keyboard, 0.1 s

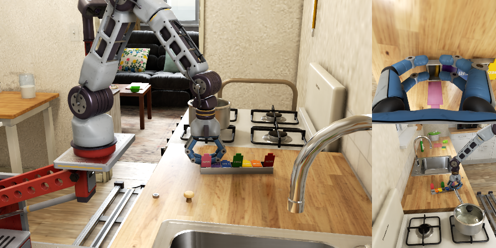R 60 484 1129, 1 100 0, 100 -1 2, 19, tips 18 -17 131, 18 18 131, -18 18 131, -18 -17 131. Base. Camera 1417, 0 30 95, 100 0 0

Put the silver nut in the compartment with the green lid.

> d1 r7 s1 k1 e1 thumb 0 -2 0 index 0 1 0 middle 0 1 0 ring 0 -1 0
